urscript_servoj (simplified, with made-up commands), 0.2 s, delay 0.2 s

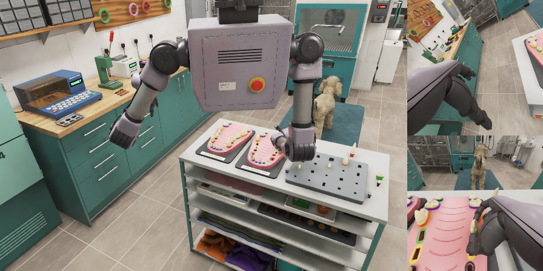R joints -17 1 87 -19 -28 77, 402 -289 56, 37 38 -85, 63 -77 -7, 17, tips 16 24 109, 23 67 110, 5 44 63, -12 43 56, -28 40 51. L joints -6 35 124 25 -76 19, 445 380 298, 0 0 -100, -100 0 0, 96, tips 15 12 123, 26 -105 124, 5 -106 125, -16 -106 122, -40 -102 103. Torso joints 702. Base. Camera -872 98 922, 85 2 -52, -1 -100 -5
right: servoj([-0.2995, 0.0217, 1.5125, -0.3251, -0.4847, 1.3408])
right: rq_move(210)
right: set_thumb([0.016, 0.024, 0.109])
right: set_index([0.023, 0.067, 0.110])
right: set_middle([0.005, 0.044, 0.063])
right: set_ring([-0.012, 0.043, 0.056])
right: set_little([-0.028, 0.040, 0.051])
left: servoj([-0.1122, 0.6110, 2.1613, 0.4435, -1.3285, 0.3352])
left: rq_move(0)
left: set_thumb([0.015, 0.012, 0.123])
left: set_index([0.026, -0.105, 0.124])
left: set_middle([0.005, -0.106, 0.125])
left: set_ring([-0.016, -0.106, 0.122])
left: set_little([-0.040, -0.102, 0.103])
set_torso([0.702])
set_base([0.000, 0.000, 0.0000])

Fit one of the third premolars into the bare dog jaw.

right: servoj([-0.2826, -0.0052, 1.4438, -0.5299, -0.4957, 1.5212])
right: rq_move(251)
right: set_thumb([0.017, 0.029, 0.107])
right: set_index([0.022, 0.060, 0.107])
right: set_little([-0.027, 0.040, 0.051])
left: servoj([-0.1119, 0.6096, 2.1614, 0.4428, -1.3292, 0.3346])
